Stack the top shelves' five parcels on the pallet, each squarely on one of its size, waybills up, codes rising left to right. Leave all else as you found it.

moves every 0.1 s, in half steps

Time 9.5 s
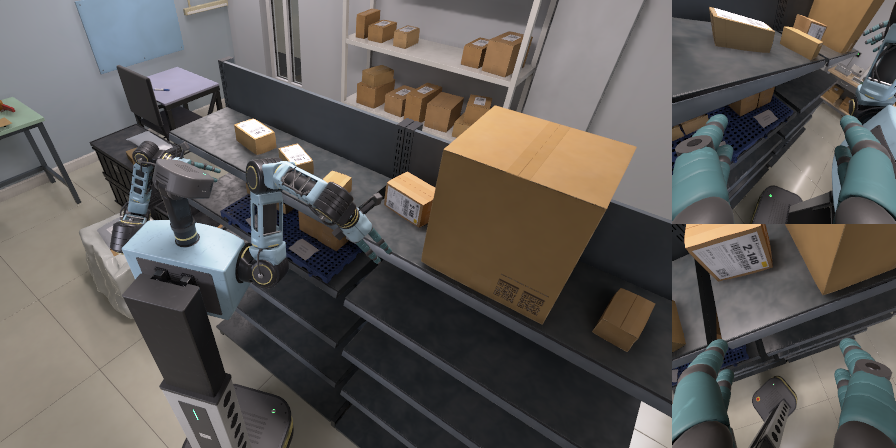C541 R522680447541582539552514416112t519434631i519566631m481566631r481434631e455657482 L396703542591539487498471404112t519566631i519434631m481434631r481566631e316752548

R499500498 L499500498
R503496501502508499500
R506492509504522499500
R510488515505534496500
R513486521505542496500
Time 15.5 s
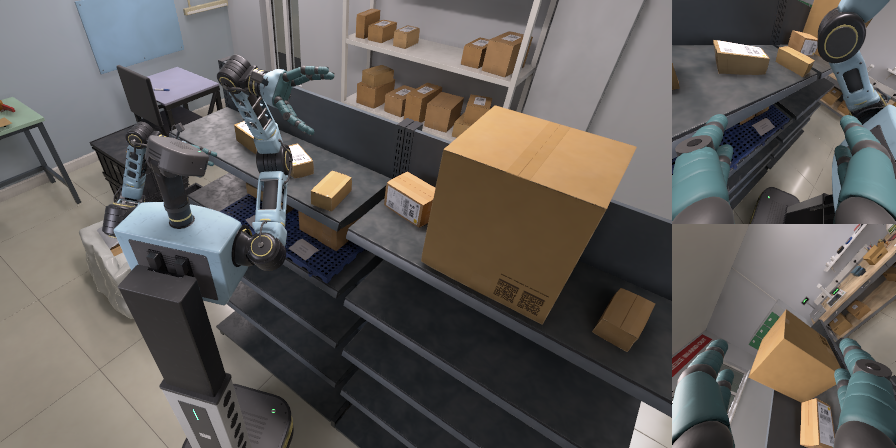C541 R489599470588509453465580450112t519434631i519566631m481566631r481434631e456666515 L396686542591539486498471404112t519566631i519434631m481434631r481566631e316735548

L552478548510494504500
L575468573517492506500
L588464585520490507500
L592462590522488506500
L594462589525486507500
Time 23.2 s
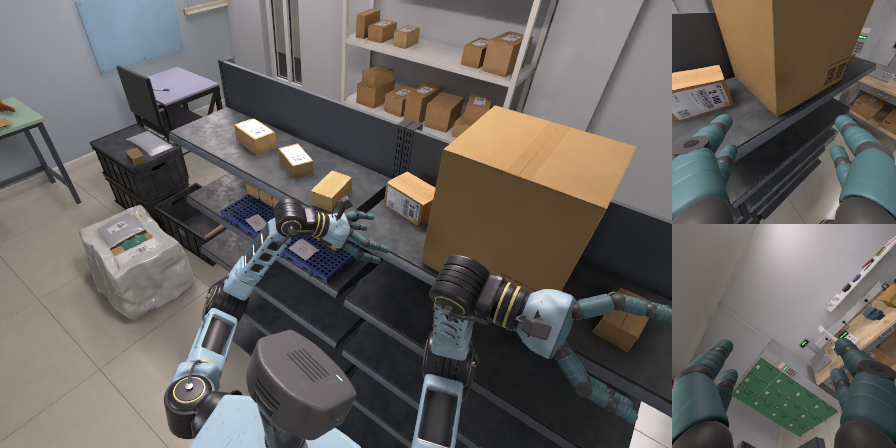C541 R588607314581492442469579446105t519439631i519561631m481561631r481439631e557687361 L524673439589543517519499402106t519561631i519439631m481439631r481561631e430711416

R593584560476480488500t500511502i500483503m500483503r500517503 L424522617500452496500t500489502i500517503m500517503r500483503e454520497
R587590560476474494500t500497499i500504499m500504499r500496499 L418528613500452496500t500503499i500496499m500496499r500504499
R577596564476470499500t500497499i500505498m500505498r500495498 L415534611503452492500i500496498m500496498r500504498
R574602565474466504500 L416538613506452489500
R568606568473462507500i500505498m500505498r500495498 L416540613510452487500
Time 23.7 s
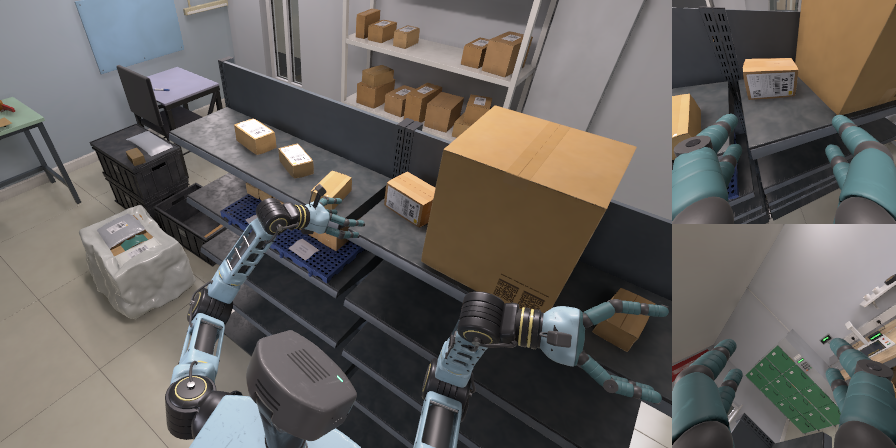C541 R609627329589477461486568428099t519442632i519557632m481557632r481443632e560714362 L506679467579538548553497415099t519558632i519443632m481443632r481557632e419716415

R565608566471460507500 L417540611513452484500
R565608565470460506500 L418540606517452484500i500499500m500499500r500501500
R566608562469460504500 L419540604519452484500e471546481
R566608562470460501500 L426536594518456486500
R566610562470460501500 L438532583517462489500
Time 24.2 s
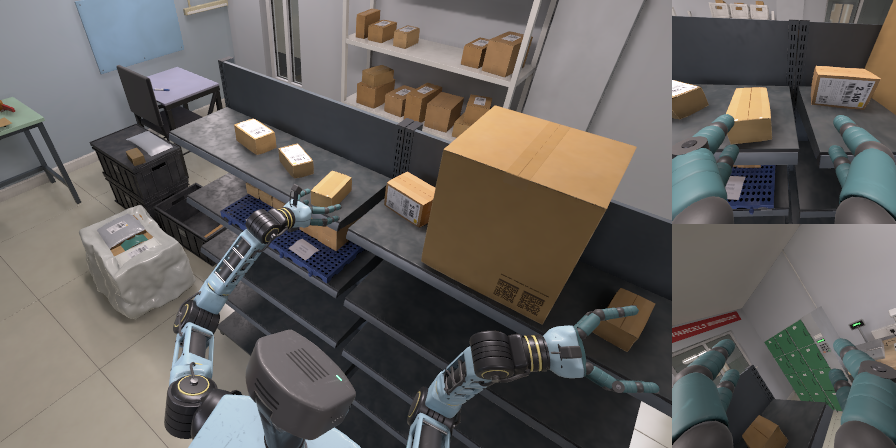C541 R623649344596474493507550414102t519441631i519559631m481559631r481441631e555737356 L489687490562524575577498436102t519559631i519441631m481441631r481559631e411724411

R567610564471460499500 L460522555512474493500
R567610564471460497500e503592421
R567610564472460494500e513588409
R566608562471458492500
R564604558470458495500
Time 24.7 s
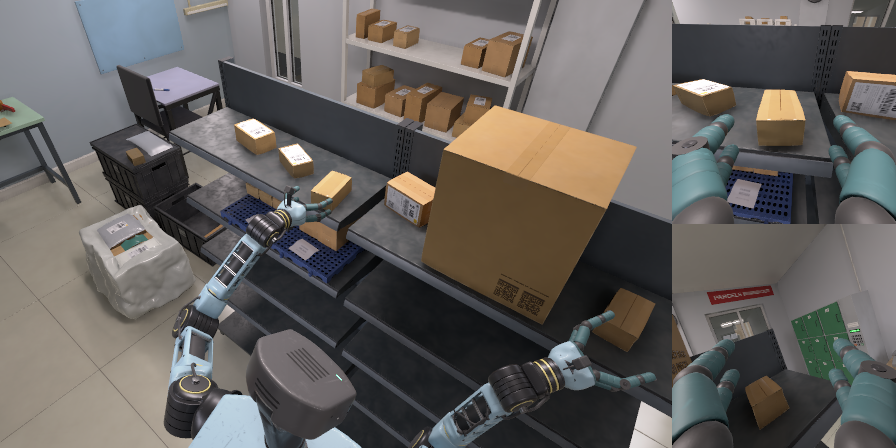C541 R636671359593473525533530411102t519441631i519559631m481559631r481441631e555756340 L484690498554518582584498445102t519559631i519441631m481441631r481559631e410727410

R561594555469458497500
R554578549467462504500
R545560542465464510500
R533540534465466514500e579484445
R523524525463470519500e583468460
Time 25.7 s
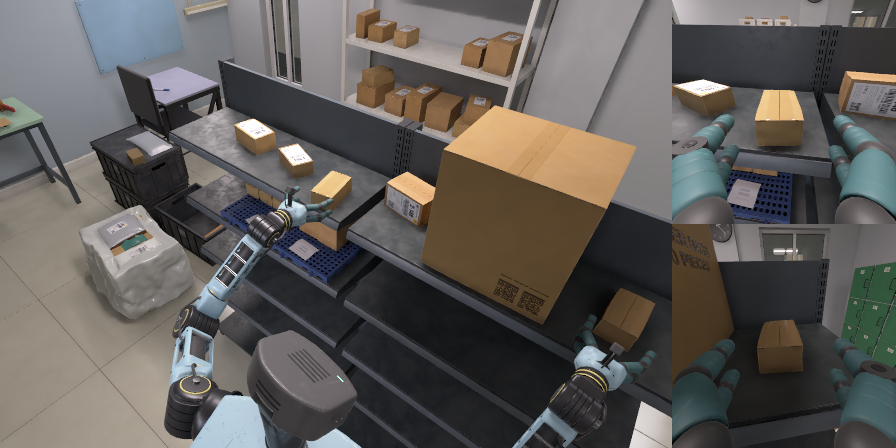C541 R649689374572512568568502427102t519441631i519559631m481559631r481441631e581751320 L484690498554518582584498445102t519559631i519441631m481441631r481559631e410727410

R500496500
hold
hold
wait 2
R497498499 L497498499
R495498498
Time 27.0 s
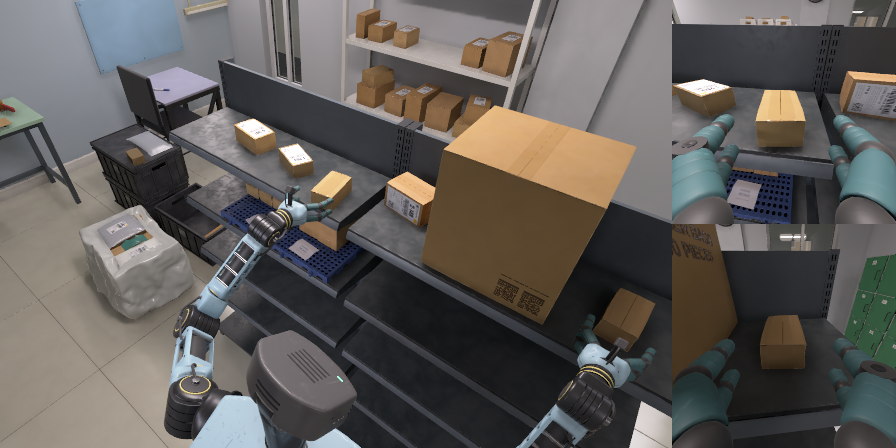C541 R649689374570517570571500429102t519441631i519559631m481559631r481441631e584749320 L485691499553518583584498446102t519559631i519441631m481441631r481559631e411727410

L534542564503492501500
L536544568
L531538556503496501500
L523530540t500495500i500506500m500506500r500494500
L513516523t500489500i500512500m500512500r500488500
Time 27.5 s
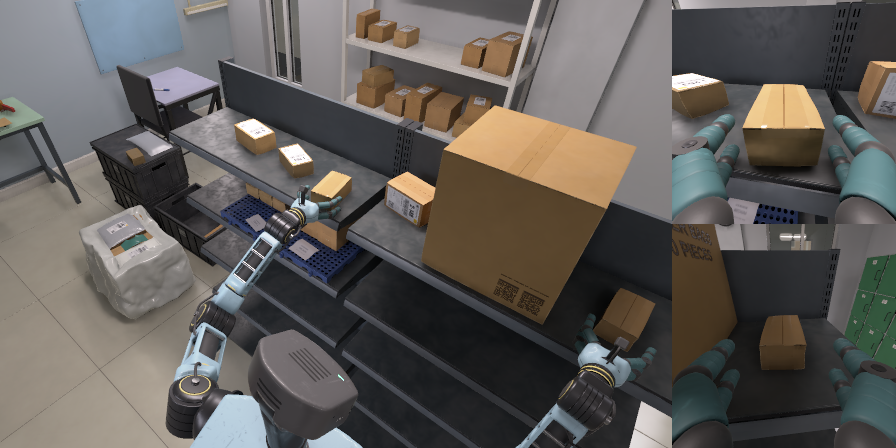C541 R650689375570517569571500429102t519441631i519559631m481559631r481441631e584749320 L491699512550517585586500449097t519557631i519443631m481443631r481557631e420726413

L504506511t500489500i500512500m500512500r500488500
Lt500489500i500512500m500512500r500489500
Li500505500m500505500r500495500
Lt500497500i500506500m500506500r500494500
Lt500494500i500511500m500512500r500488500
Lt500489499i500518499m500518499r500482499
Lt500489500
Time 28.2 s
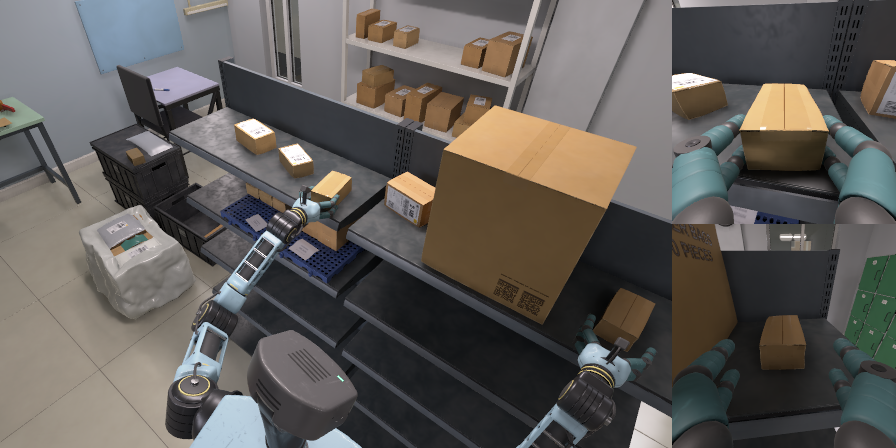C541 R649689374570517569571500429102t519441631i519559631m481559631r481441631e584749320 L492699513550517585586500449072t519544631i519456631m481456631r481544631e422726413

Lt500490500
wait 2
R516514519
R536532542
R552546559
R556550559
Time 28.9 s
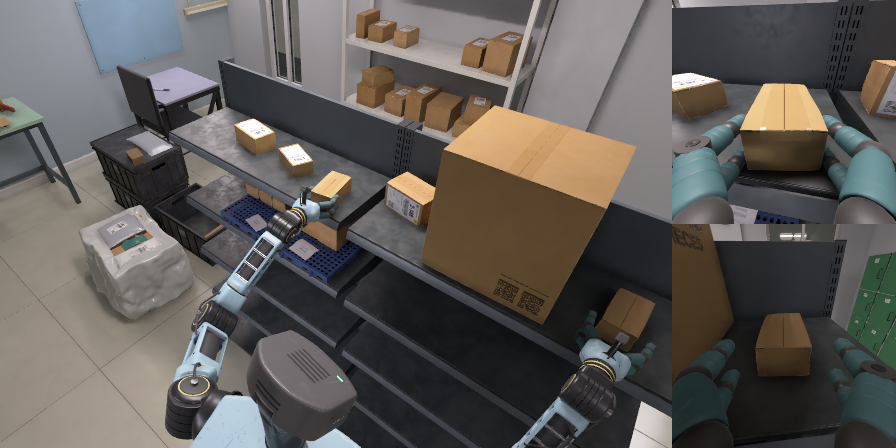C541 R655694381570518570571500429102t519441631i519559631m481559631r481441631e583749321 L492699513550517585586500449072t519544631i519456631m481456631r481544631e422726413

R549544552
R537534539t500505500i500494500m500494500r500506500
R522518523t500511500i500488500m500488500r500512500
Rt500511500i500488500m500488500r500512500
Rt500511500i500488500m500488500r500512500
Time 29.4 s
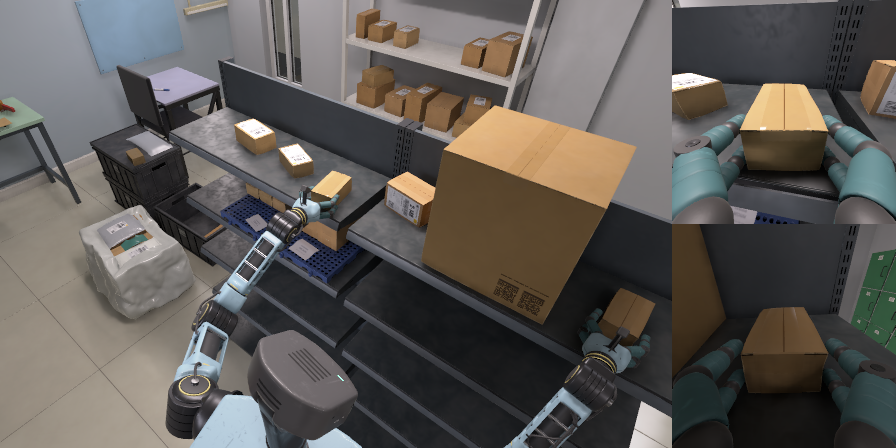C541 R662699388570518570571500429084t519450631i519550631m481550631r481450631e582749323 L492699513550517585586500449072t519544631i519456631m481456631r481544631e422726413

Rt500503500i500499500m500499500r500501500
Rt500504500i500493500m500493500r500507500
Rt500507500i500487500m500487500r500513500
Rt500512499i500481499m500481499r500519499
Rt500511500
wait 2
R492472490499498498500 L495474487
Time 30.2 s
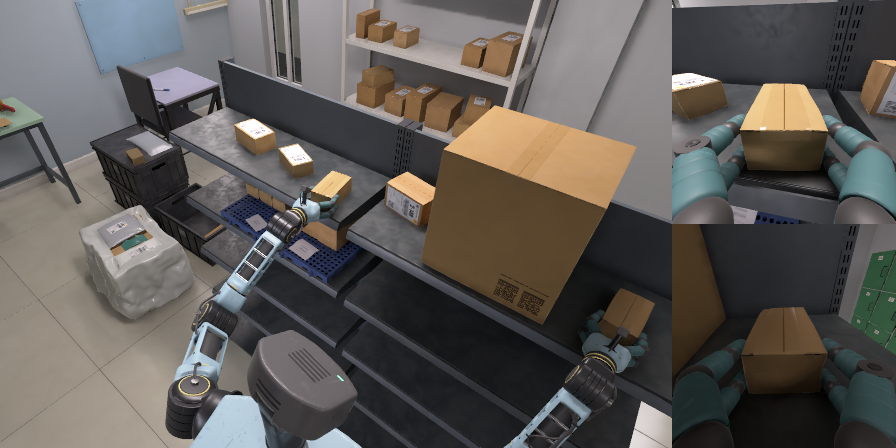C541 R662699388570518570571500429072t519456631i519544631m481544631r481456631e582749323 L492699513550517585586500449072t519544631i519456631m481456631r481544631e422726413

R486446480499496498500e523474497 L492450475500504500500
R472430457499486492500 L492436447501512497500
R461432436499474487500 L491442419501522493500
R451446416497464482500 L495460390501532491500e444522484
R446458408497458477500 L496474372500540489500
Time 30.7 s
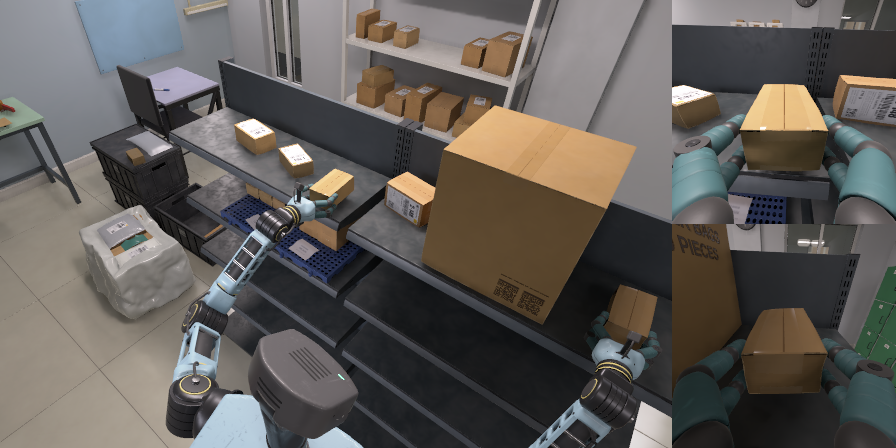C541 R656688378560514579580494440072t519456631i519544631m481544631r481456631e587745319 L491690500561515578579497439072t519544631i519456631m481456631r481544631e415725412

R444466404497456475500 L500490364500544489500
R442470405498454475500 L500500364500548489500
R444470404500454474500 L498510365499548487500
R442472405503454475500 L496518366497548488500
R443470402505454474500 L494528367497548486500e434534449
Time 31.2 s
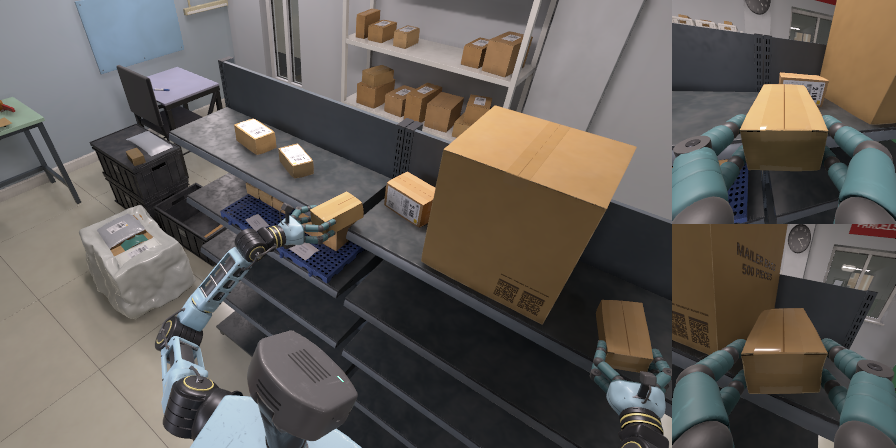C541 R644682359534506594592478468072t519456631i519544631m481544631r481456631e589746310 L492691472583510555556491417072t519544631i519456631m481456631r481544631e400731405

R442472403505454474500 L494538367496548489500e444538445
R440476410505454474500 L497550374494548490500
R435486423502456473500e511490459 L503560383493548492500
R426504445500458472500e502506445 L512574396491548495500
R417522471494460470500e489520435 L519586408490548497500
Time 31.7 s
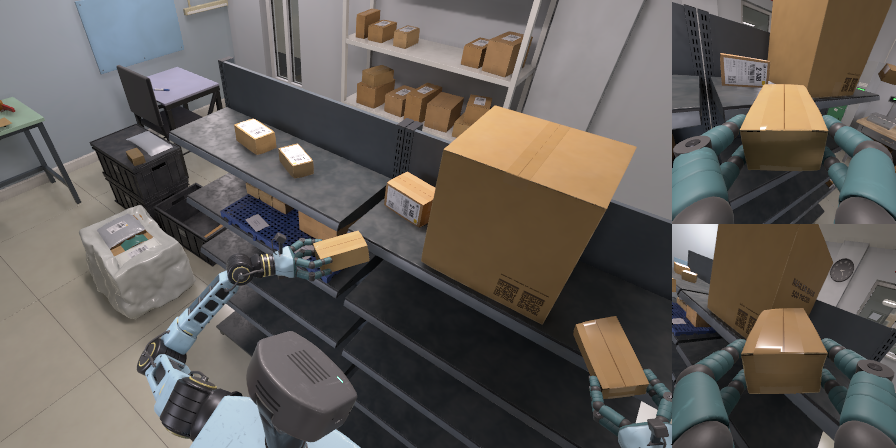C541 R630679344505502600592461496072t519456631i519544631m481544631r481456631e592744303 L493702447597507524525485404072t519544631i519456631m481456631r481544631e390739394

R409544504487462468500e478532444 L526588425489542500500
R406560533483466468500e468538446 L526582442490536502500
R404574556481470469500e462544464 L518556465493524503500
R405582568478472468500
R405584575478474468500
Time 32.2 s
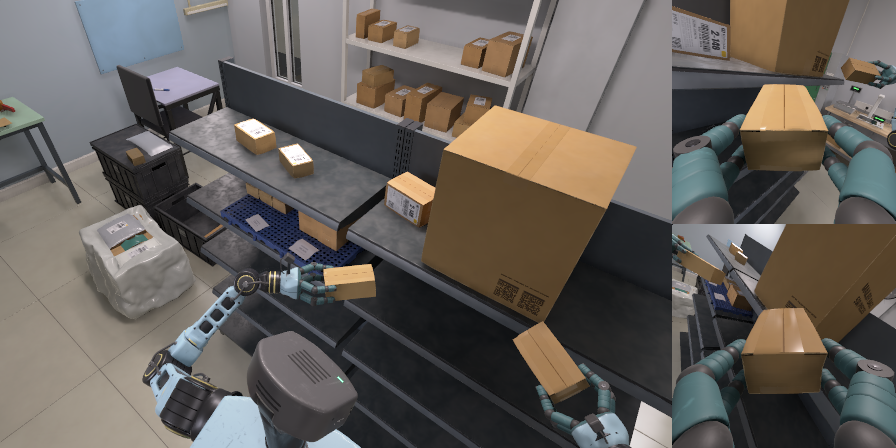C541 R612693352485516598579443521072t519456631i519544631m481544631r481456631e586751294 L497715438599509504506480402072t519544631i519456631m481456631r481544631e393747389

R408586576478474468500
R408586576481474469500
R409586575483472468500
R409584575482472466500
R408584576482472466500
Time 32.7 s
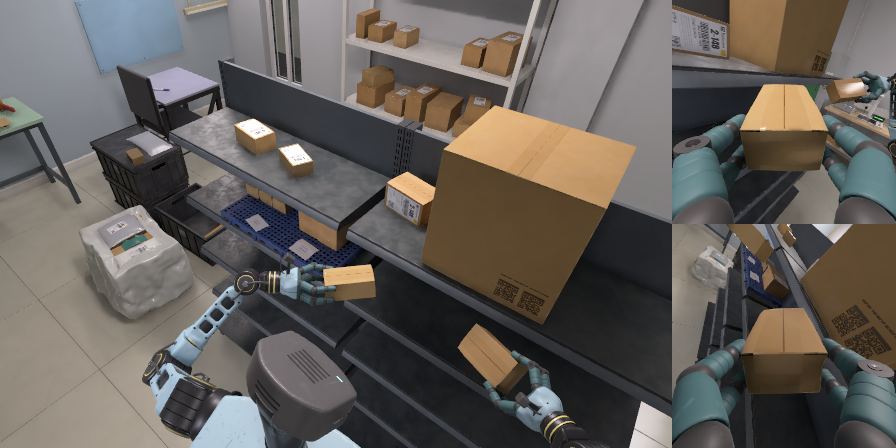C541 R593711369474534590559431543072t519456631i519544631m481544631r481456631e579758294 L497715438599510504506480402072t519544631i519456631m481456631r481544631e393747389

R408584578482470466500
R412580572485472469500
R437558551489478478500
R465532525
hold
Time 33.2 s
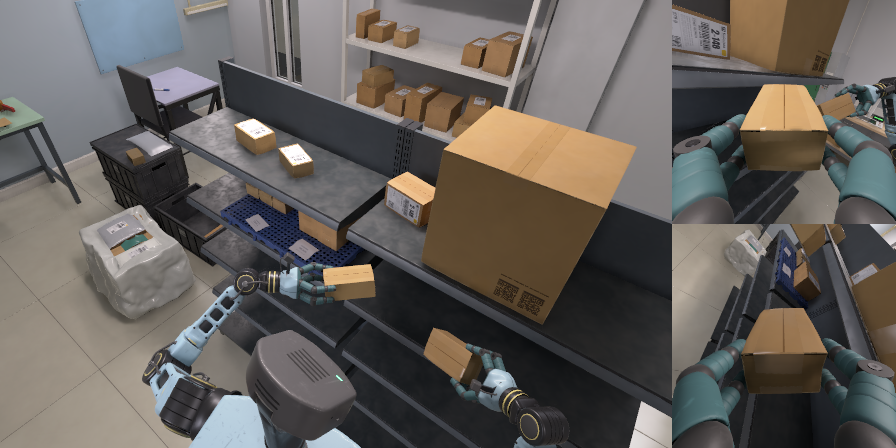C541 R580724380467546582539427556072t519456631i519544631m481544631r481456631e577759293 L497715438599509504506480402072t519544631i519456631m481456631r481544631e393747389

hold
hold
R499500496502500499500
hold
R497498499
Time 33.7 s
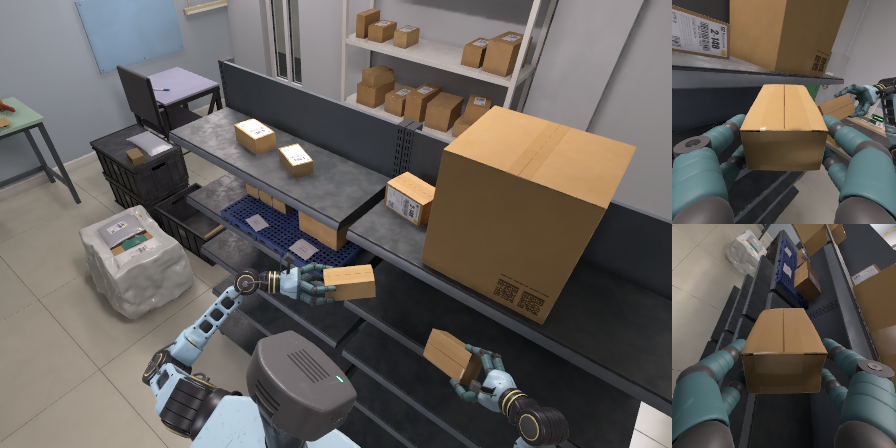C541 R580724380467546582539427556072t519456631i519544631m481544631r481456631e577759293 L497715438599509504506480402072t519544631i519456631m481456631r481544631e393747389

R483512511498494494500
R457538537494484485500
R431564558490476476500
R417578572488470470500e510494530
R409584575487466467500e510494541 L497500499
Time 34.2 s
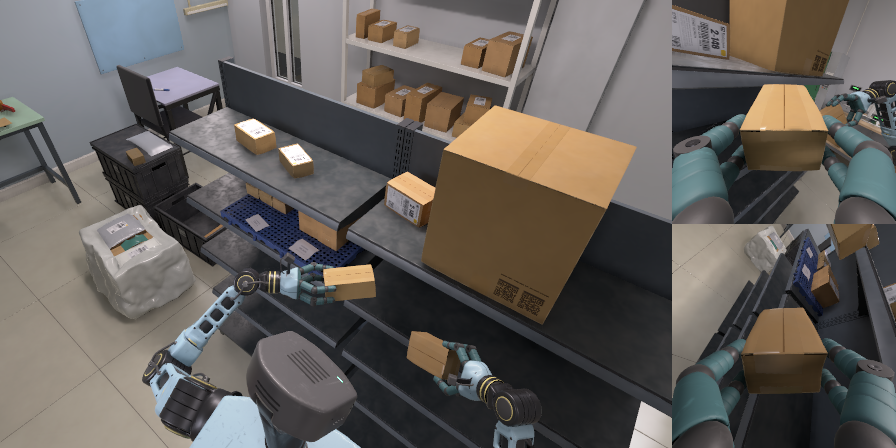C541 R570734390464555575521427564072t519456631i519544631m481544631r481456631e578759295 L497715438599510504506480402072t519544631i519456631m481456631r481544631e393747389

R410584577488464466500
R408584576489464468500
R407582574494464468500
R403578571500466468500
R401574565508466467500
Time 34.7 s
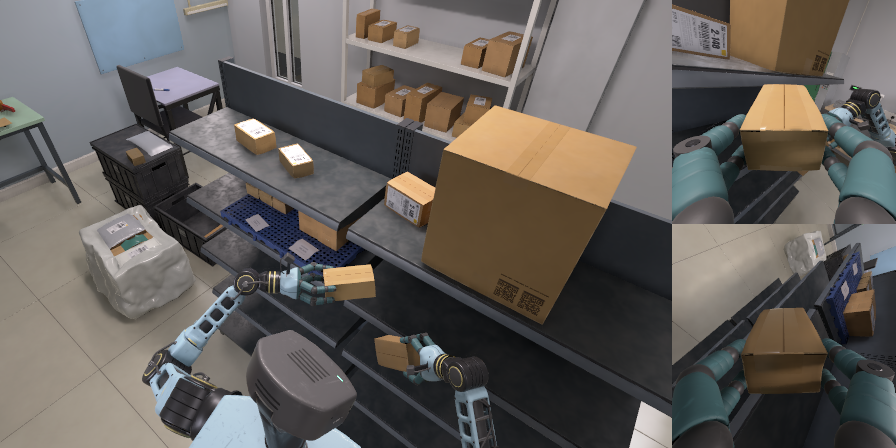C541 R551752406461568562487429570072t519456631i519544631m481544631r481456631e579757307 L497715438599510504506480402072t519544631i519456631m481456631r481544631e393747389

R402562557517470467500
R406548544529476469500
R415532530537482474500
R425520517544488476500
R432512508544492476500
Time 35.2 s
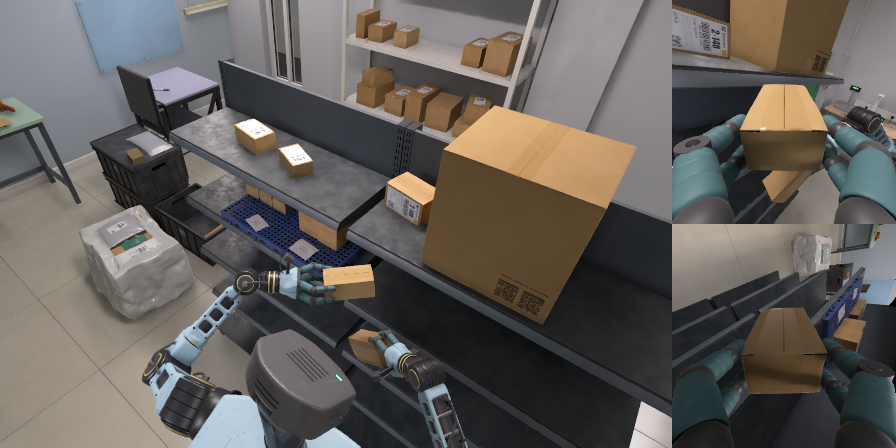C541 R535760414465564569464423553072t519456631i519544631m481544631r481456631e573761311 L497715438599509504506480402072t519544631i519456631m481456631r481544631e393747389

R435508505546496475500
R438506506543498474500
R438506507543500472500
R440504507541502468500
R439504505540504467500
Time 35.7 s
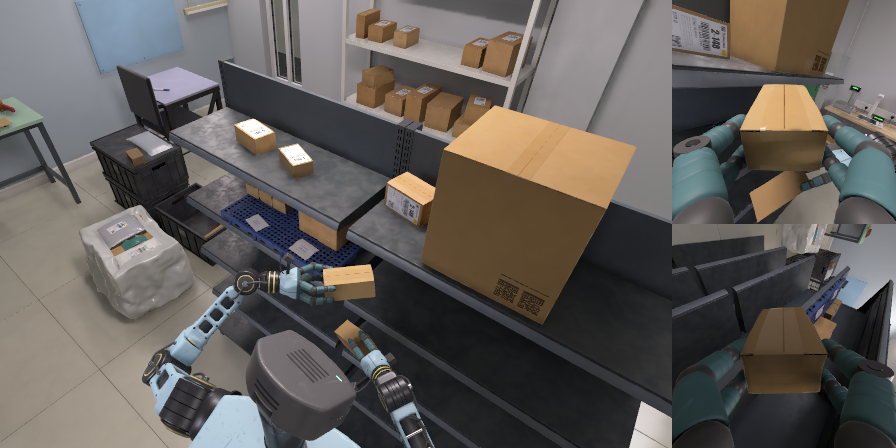C541 R521762417476545586446420526072t519456631i519544631m481544631r481456631e565766306 L497715438599509504506480402072t519544631i519456631m481456631r481544631e393747389

R441506504538506465500
R441506504536506466500
R444506505535508464500
R446506504533510463500
R446506504531512459500
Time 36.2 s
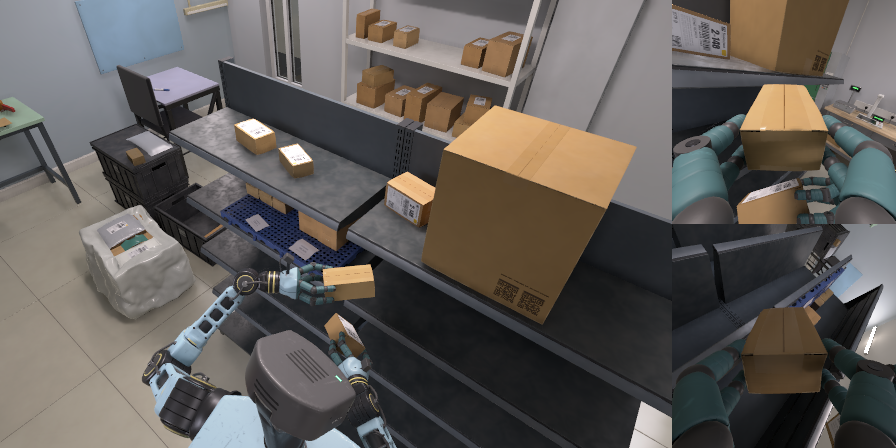C541 R510763419490526596428432511072t519456631i519544631m481544631r481456631e551772302 L497715438599509504506480402072t519544631i519456631m481456631r481544631e393747389

R446504504529514460500
R447504506527514459500
R448504506527516459500
R452504504523516461500
R457504504520516464500
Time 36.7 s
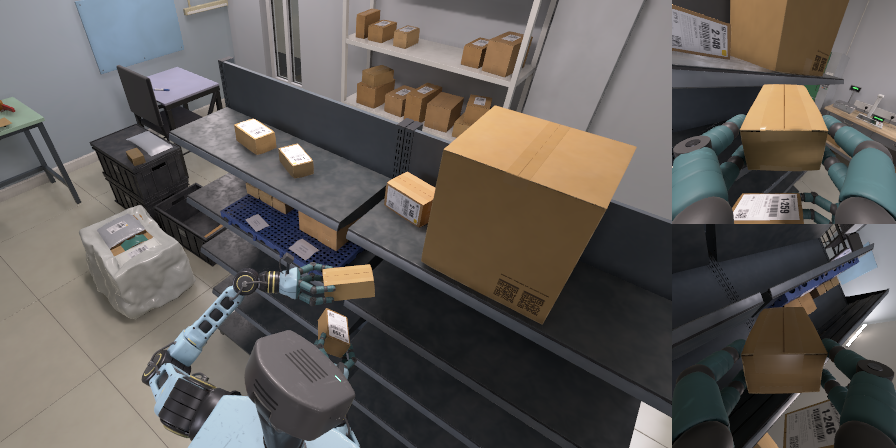C541 R500764421505511599413451509072t519456631i519544631m481544631r481456631e533773300 L497715438599509504506480402072t519544631i519456631m481456631r481544631e393747389

R468502502515512473500
R483500500510506483500
R494498496505502491500
hold
hold
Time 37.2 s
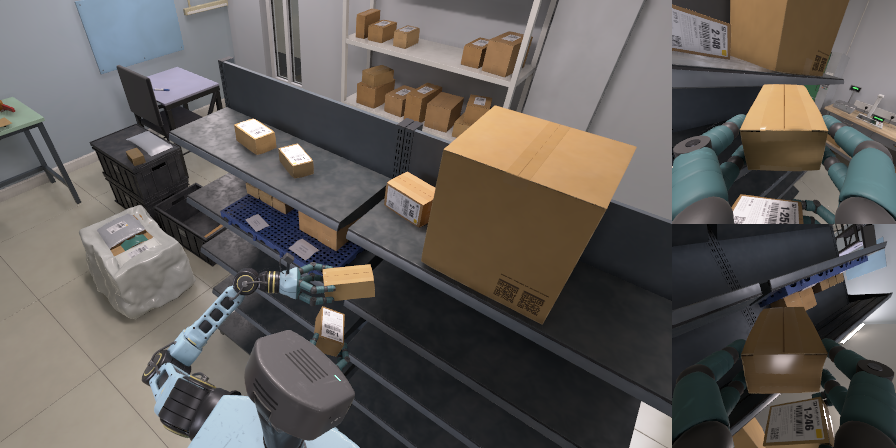C541 R496765422511503599408462511072t519456631i519544631m481544631r481456631e528773301 L497715438599509504506480402072t519544631i519456631m481456631r481544631e393747389

R501498497
hold
hold
L502498495
L504498494
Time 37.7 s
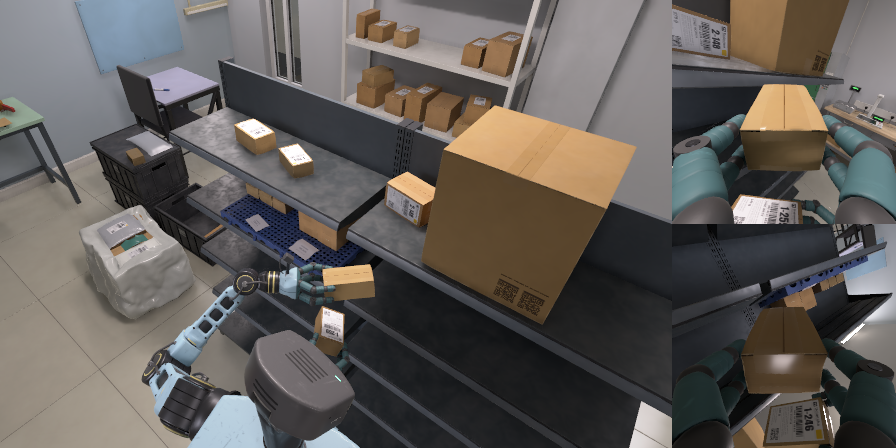C541 R496765422511503599408462511072t519456631i519544631m481544631r481456631e528773301 L497715438599509504506480402072t519544631i519456631m481456631r481544631e393747389

hold
hold
hold
hold
B501501500
B502505501
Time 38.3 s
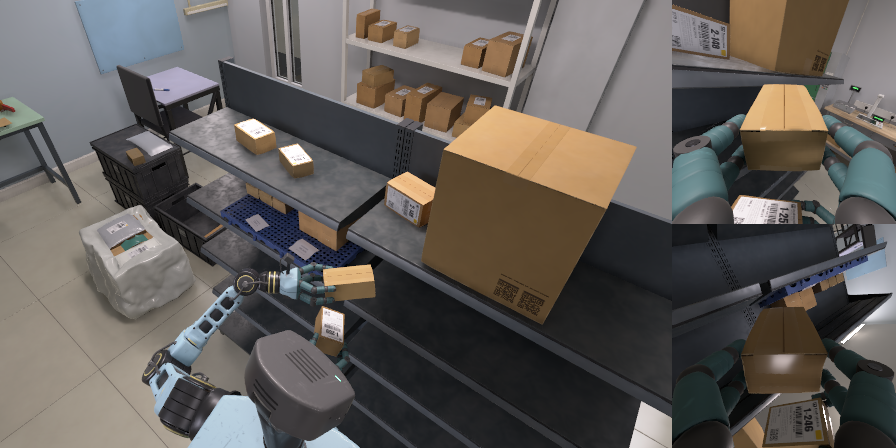C541 R496765422511503599408462511072t519456631i519544631m481544631r481456631e528773301 L497715438599509504506480402072t519544631i519456631m481456631r481544631e393747390

B505510503
B508516504
B511521505
B514526507
B516531508
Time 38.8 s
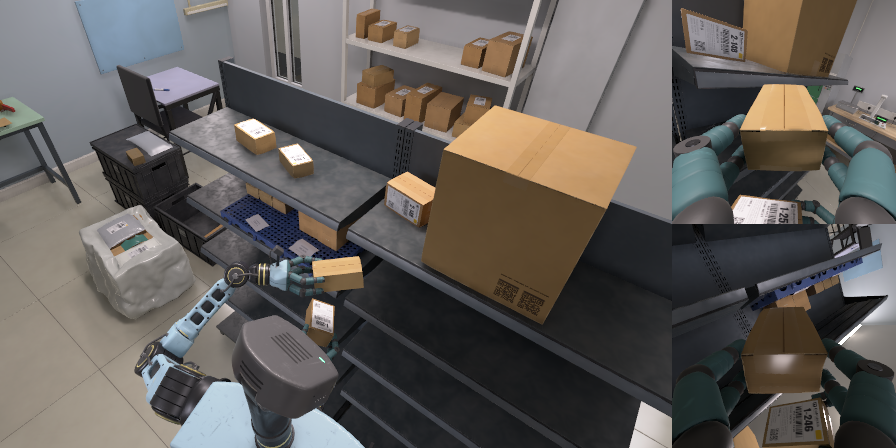C541 R487765431509503600408462509072t519456631i519544631m481544631r481456631e522773310 L488715447599509506508480402072t519544631i519456631m481456631r481544631e386747396

B519536509
B521541510
B523545512
B524549513
B526553514
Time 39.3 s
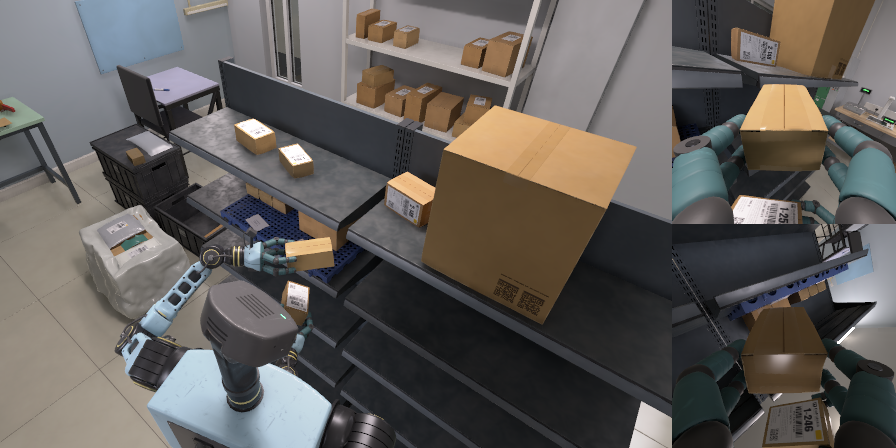C541 R469765449505503600408462506072t519456631i519544631m481544631r481456631e507773330 L469715464599509510511480403072t519544631i519456631m481456631r481544631e368747411

B528557514
B530559515
B531561515
B532563516
B533565517
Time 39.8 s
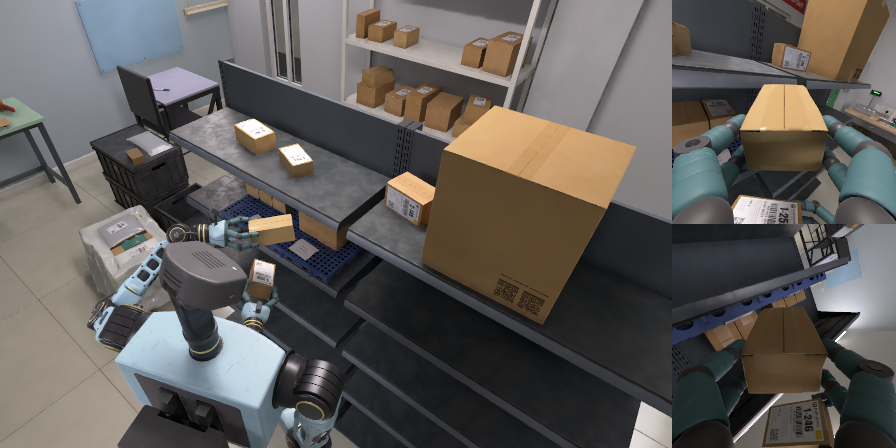C541 R436765477500503600407462501072t519456631i519544631m481544631r481456631e484773358 L436715493598509515517480404072t519544631i519456631m481456631r481544631e341747431

B534566517
B534567517
B533567517
B533567517
B533566517
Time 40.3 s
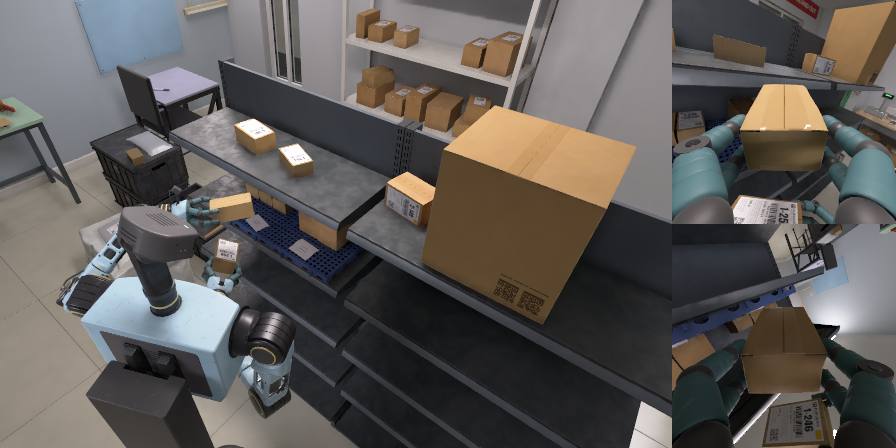C541 R405765502494503600407462496072t519456631i519544631m481544631r481456631e457773388 L403715517597509521522480405072t519544631i519456631m481456631r481544631e309747452

B533565517
B531563516
B530561515
B529558515
B528555514
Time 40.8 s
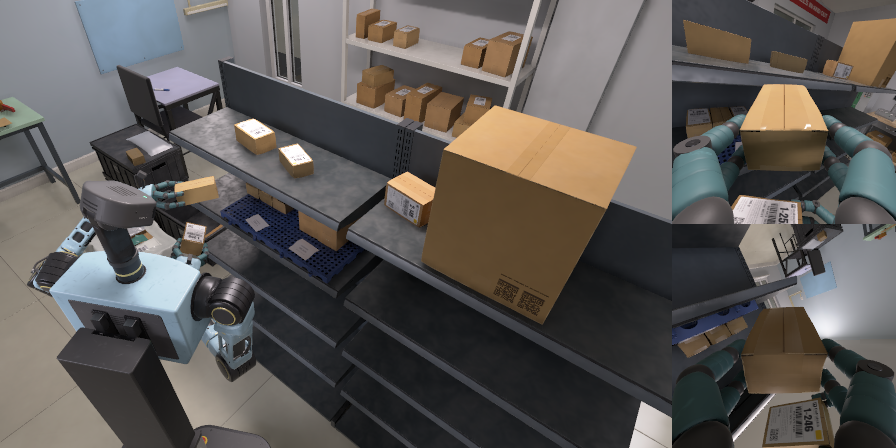C541 R368765527488503599408462490072t519456631i519544631m481544631r481456631e430773414 L365715542596509527528480406072t519544631i519456631m481456631r481544631e278747470

B527551513
B525548512
B523544512
B520540510
B518535509
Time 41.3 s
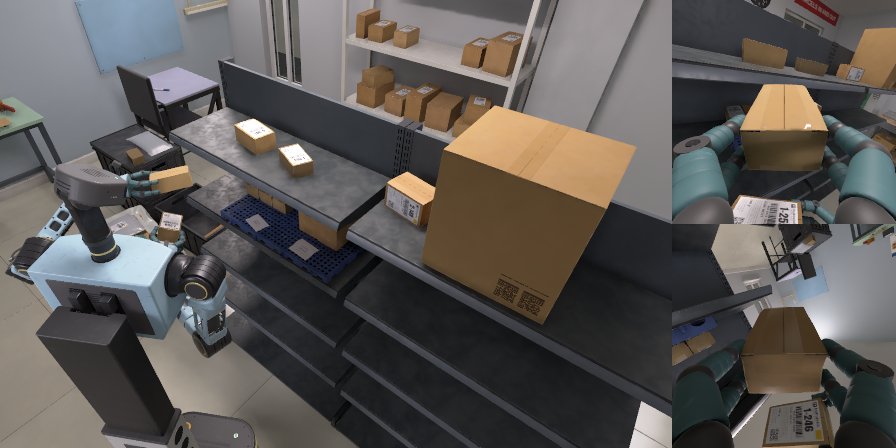C541 R343765543484503599408462486072t519456631i519544631m481544631r481456631e408773433 L340716558595509531532479407072t519544631i519456631m481456631r481544631e255747483

B515530508
B513525507
B510520505
B507514503
B504509502
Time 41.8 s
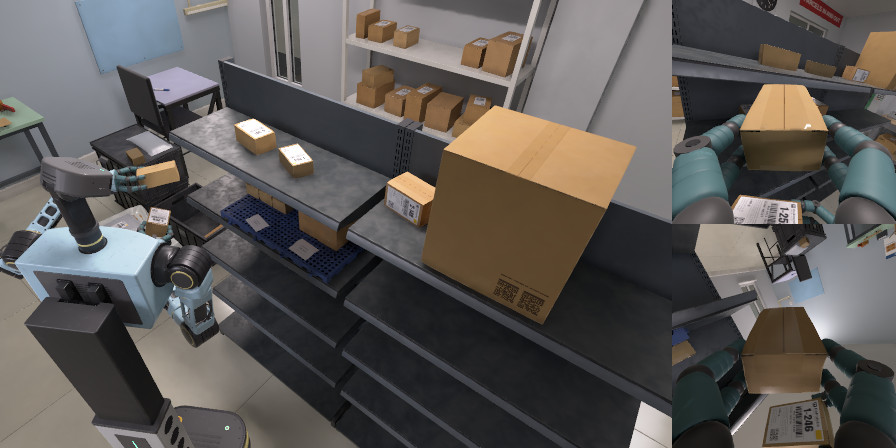C541 R331765549482503598409462485072t519456631i519544631m481544631r481456631e397773442 L328715564594509532534479408072t519544631i519456631m481456631r481544631e242747488

hold
hold
hold
hold
hold
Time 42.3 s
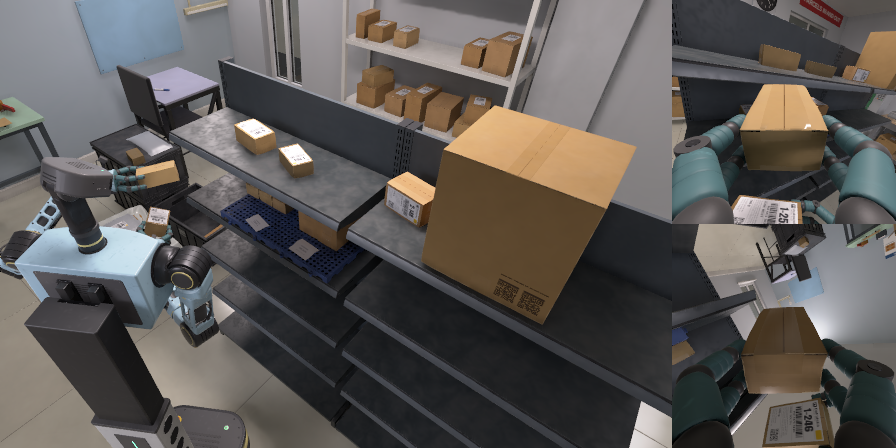C541 R331765549482503598409462484072t519456631i519544631m481544631r481456631e396773443 L327715564594509533534480408072t519544631i519456631m481456631r481544631e241747489

hold
hold
hold
hold
R535500506495506493500 L489508504491494493500
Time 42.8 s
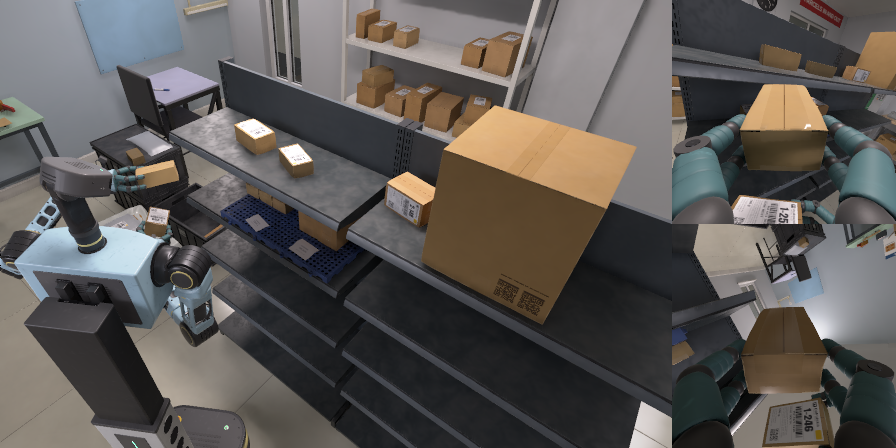C541 R331765549482503598409462484072t519456631i519544631m481544631r481456631e396773443 L327715565594509533534480408072t519544631i519456631m481456631r481544631e241747489

R568500518488514486500 L474518515480490487500
R600496529485524478500 L461530520470484480500
R613488534484530476500 L456536520467482477500
R618474537488534477500 L456546509466482475500
R618462537494538479500 L456552498465484473500
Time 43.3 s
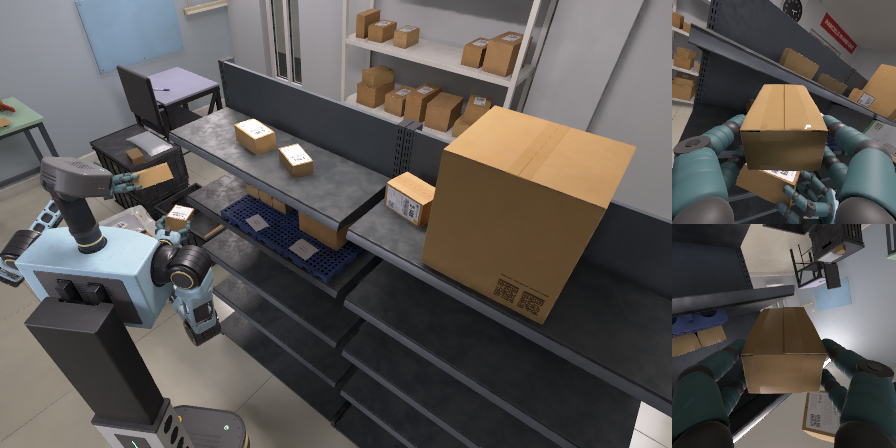C541 R351763556501515599403476504072t519456631i519544631m481544631r481456631e398773443 L319722569591504541538456419072t519544631i519456631m481456631r481544631e240750482

R617454535496540480500 L456554487465484471500
R616450536499542481500 L457552485465484471500
R614452538501544482500 L456544487463484472500
R613456541503544481500 L456534492464484474500
R611462546504544483500 L454524499464484474500
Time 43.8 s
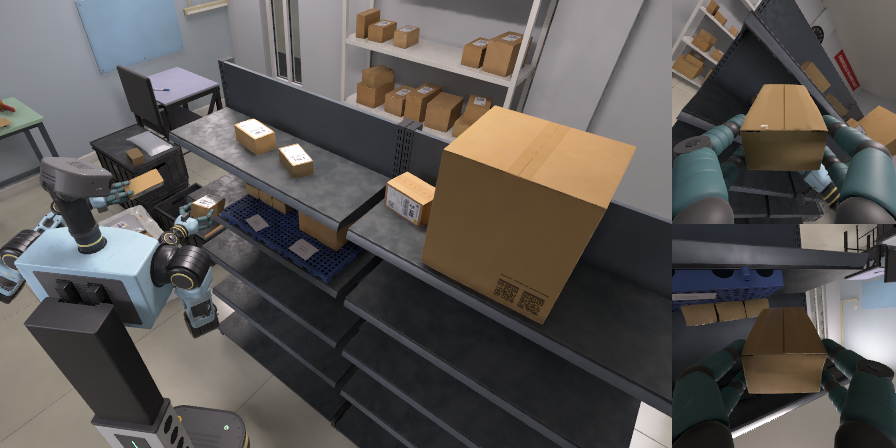C541 R375754564531513594406489532072t519456631i519544631m481544631r481456631e396773450 L309732567586498551535429439072t519544631i519456631m481456631r481544631e240754469

R609468551504544483500 L454518503464484474500
R608474554504544483500 L453514506464484474500
R605478557504542483500 L451514507465482473500
R593484555505538485500 L450512505467482470500
R580486548506534487500 L450512505467482470500
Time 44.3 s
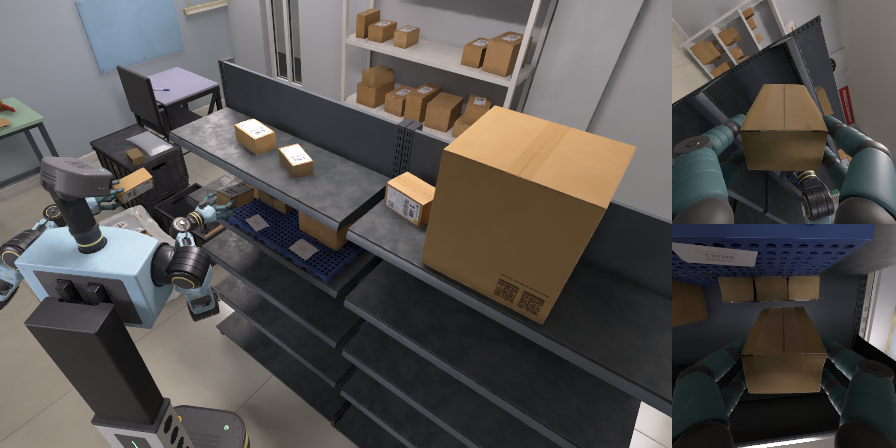C541 R396750576558506581418498558072t519456631i519544631m481544631r481456631e395770463 L298736569578496562525410463072t519544631i519456631m481456631r481544631e238753463

R553492530 L450514505467484470500
R527494513502512495500 L450514505468484470500
L449514507470484467500
R503496497 L448512506470484467500
L447512508471484466500
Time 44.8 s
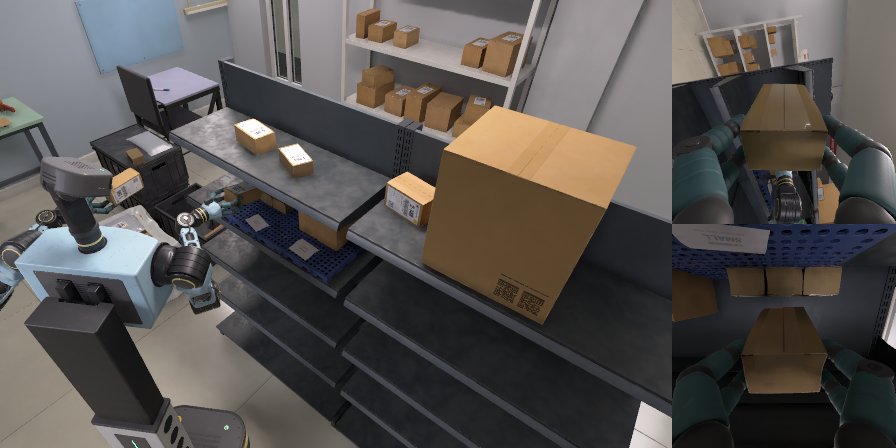C541 R401749579564504577423500564072t519456631i519544631m481544631r481456631e395768468 L288738571571495570508402485072t519544631i519456631m481456631r481544631e237752457

L449512507471484466500
L454512508474486467500
L462510507478488472500
L475506503486492482500
hold
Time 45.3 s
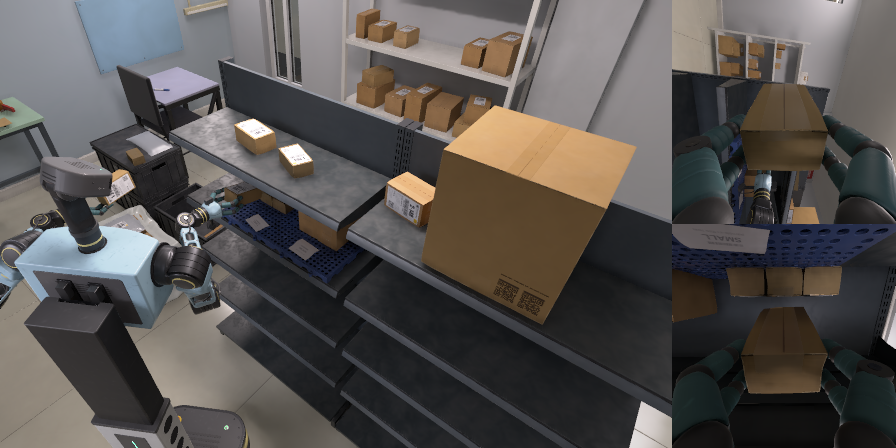C541 R401749579564504577423500564072t519456631i519544631m481544631r481456631e395768468 L278741574563494578487401503072t519544631i519456631m481456631r481544631e237752455

hold
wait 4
R505498496
hold
hold
hold
